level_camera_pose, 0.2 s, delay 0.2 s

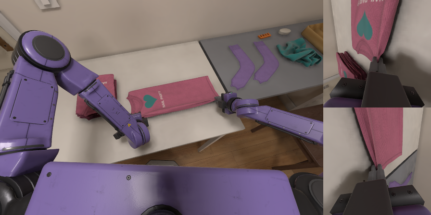R 301 642 377, -16 74 65, -18 -67 72, 5. L -120 642 272, -16 74 65, 18 67 -72, 5. Base. Head 2 63. Camera 1470, 0 89 45, 100 0 0
R575661344484574565482433572005 L470661318484574565518567428005 B500500500 E500500

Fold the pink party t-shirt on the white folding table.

R575661344484574565482433572026 L470661318483574565518567428026
